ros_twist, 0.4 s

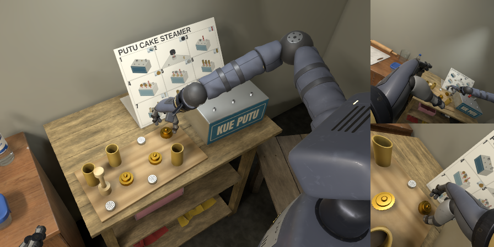R 592 -215 60, 0 0 -100, 100 2 0, 57, tips 15 11 125, 24 83 125, 6 82 125, -10 40 66, -22 39 60. L 349 292 401, 22 -92 -32, -97 -18 -16, 96, tips 15 12 123, 21 -106 124, 4 -106 125, -13 -107 122, -28 -104 102. Camera 133 315 859, 38 -54 -75, -80 -59 2

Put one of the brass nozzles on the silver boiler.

right_twist: {linear: {x: 0.000, y: 0.000, z: -0.063}, angular: {x: 0.00, y: 0.00, z: 0.00}}
right_gripper: {position: 0.051}
right_thumb: {thumb_x: 0.000, thumb_y: 0.012, thumb_z: 0.000}
right_index: {index_x: 0.000, index_y: -0.014, index_z: 0.000}
right_middle: {middle_x: 0.000, middle_y: -0.010, middle_z: 0.000}
right_ring: {ring_x: 0.000, ring_y: 0.000, ring_z: 0.000}
right_little: {little_x: 0.000, little_y: 0.000, little_z: 0.000}
left_twist: {linear: {x: 0.000, y: 0.000, z: 0.000}, angular: {x: 0.00, y: 0.00, z: 0.00}}
left_gripper: {position: 0.096}
left_thumb: {thumb_x: 0.000, thumb_y: 0.000, thumb_z: 0.000}
left_index: {index_x: 0.000, index_y: 0.000, index_z: 0.000}
left_middle: {middle_x: 0.000, middle_y: 0.000, middle_z: 0.000}
left_ring: {ring_x: 0.000, ring_y: 0.000, ring_z: 0.000}
left_little: {little_x: 0.000, little_y: 0.000, little_z: 0.000}
